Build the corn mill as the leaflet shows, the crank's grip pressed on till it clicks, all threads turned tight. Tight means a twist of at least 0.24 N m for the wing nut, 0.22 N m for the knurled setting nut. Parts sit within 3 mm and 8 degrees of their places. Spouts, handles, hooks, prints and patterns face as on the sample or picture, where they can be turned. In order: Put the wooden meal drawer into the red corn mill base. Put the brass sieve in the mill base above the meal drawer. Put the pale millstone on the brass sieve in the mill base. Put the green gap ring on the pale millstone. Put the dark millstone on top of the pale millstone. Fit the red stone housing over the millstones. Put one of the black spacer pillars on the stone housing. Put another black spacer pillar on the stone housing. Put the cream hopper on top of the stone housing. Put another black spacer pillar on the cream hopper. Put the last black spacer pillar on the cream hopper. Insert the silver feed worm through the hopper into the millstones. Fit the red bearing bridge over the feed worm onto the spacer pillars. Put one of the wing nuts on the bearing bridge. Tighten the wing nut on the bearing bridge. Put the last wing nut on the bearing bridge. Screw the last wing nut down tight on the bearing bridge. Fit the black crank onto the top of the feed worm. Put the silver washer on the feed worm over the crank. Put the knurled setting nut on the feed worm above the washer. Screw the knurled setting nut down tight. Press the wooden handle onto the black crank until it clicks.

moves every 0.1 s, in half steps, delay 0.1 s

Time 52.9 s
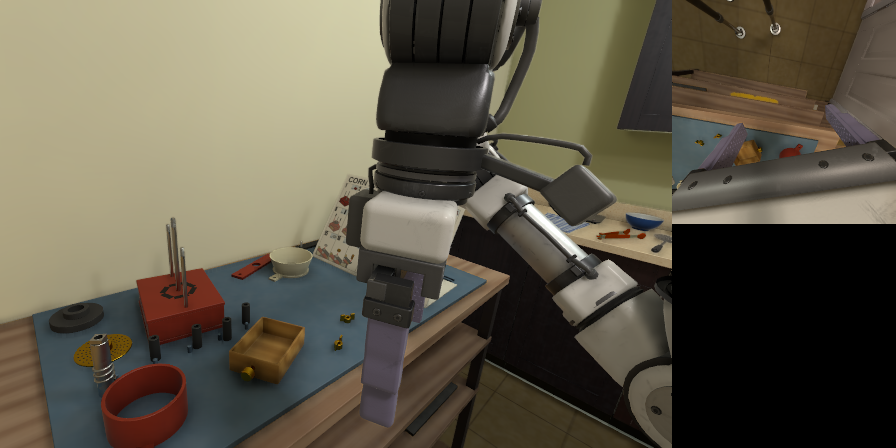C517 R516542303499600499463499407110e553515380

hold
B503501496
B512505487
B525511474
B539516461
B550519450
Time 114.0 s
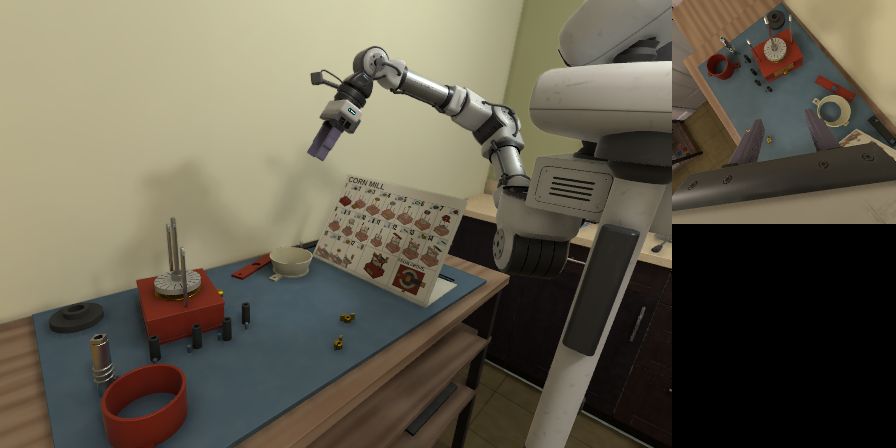C517 R492520445452586484467500594057e606498474

B500460501
B500457501
B500455501
B501454501
B501454501
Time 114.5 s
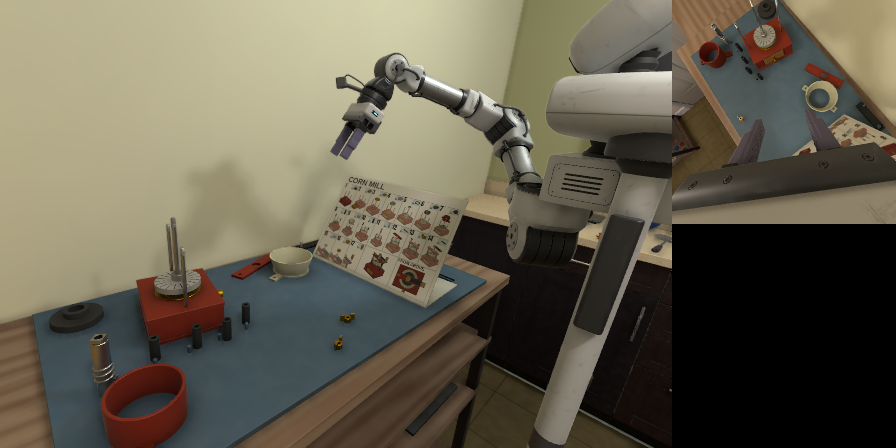C517 R507520459452586483467500594057e621498489

B501455501
B500456501
B500458501
B501460501
B501463501
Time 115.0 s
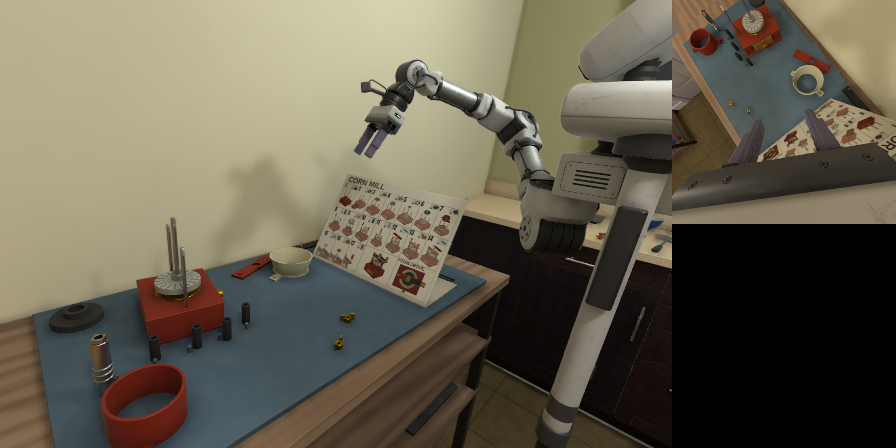C517 R522520475452586483466500594057e636498505

B501466501
B500471501
B500476501
B500481500
B500486500
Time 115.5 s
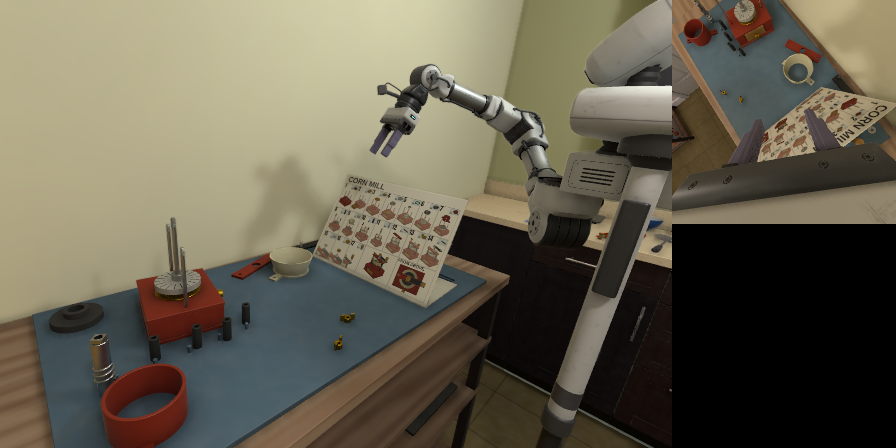C517 R533520485452586483466500594057e645498515

B500492500
hold
hold
hold
hold
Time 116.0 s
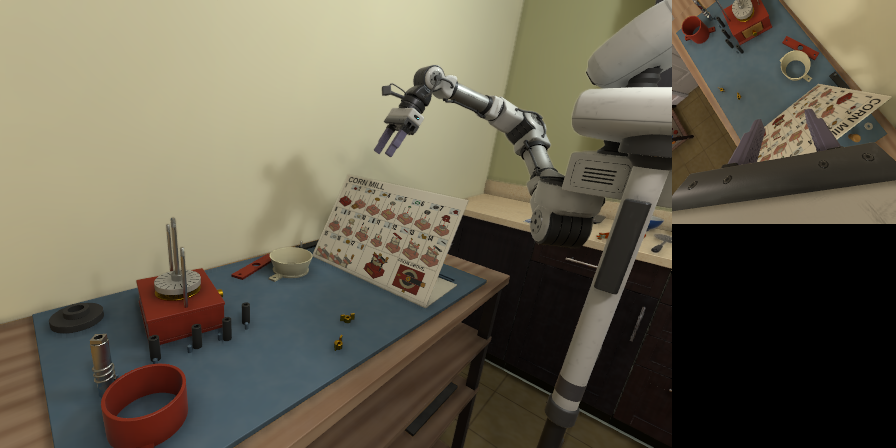C517 R534520487452586483466500594057e646498516

hold
R504504520500498500500e500522516
R510510542500496500500e496550534
R516516570500494500500e492582550
R520522590500492500500e488600554
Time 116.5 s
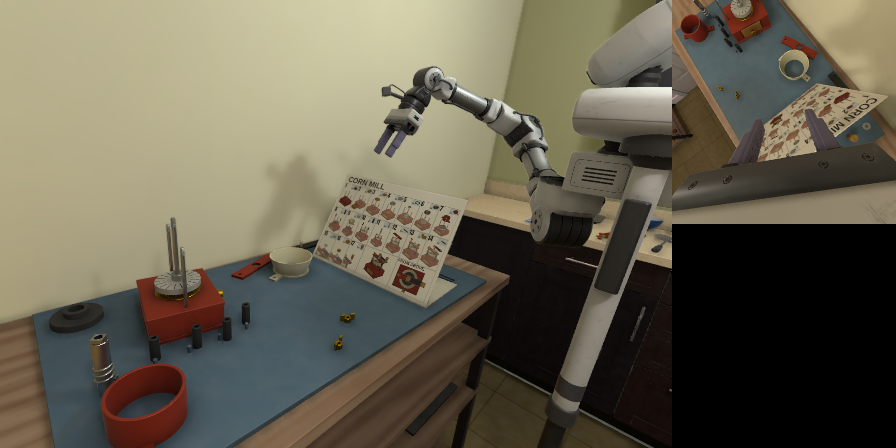C517 R536521492452586482464500593057e646507522

R524526610500490500500e498592544
R526532624500486500500
R524542630500484500500
R516556624500482500500e504544514
R496578608500482498500e492542512
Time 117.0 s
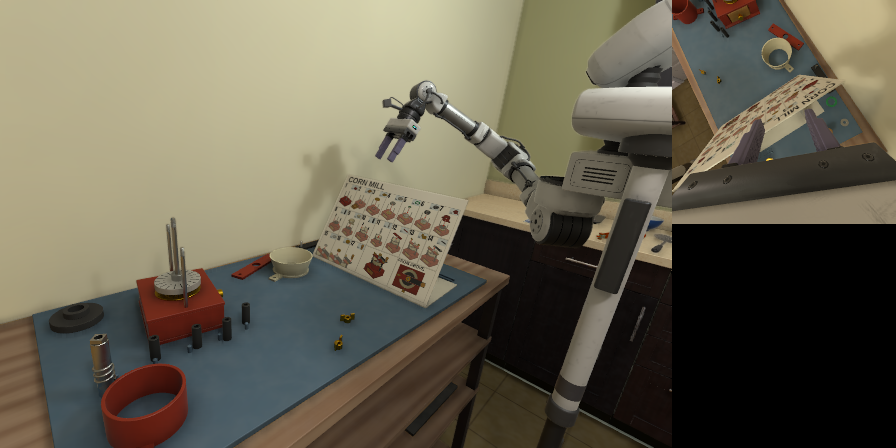C517 R541529522454586477454500589057e646525530

R480596592502484500500
R464612572502484500500
R456620560502486500500
R450622550502486500500
R448622548502488500500
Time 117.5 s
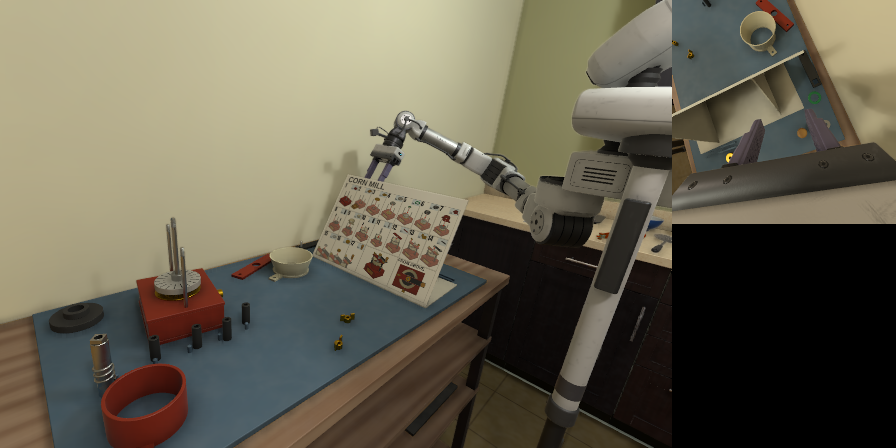C517 R534555542458586471442499581057e637539533

R446620546
R442620540
R436614524
R432606510
R436586496
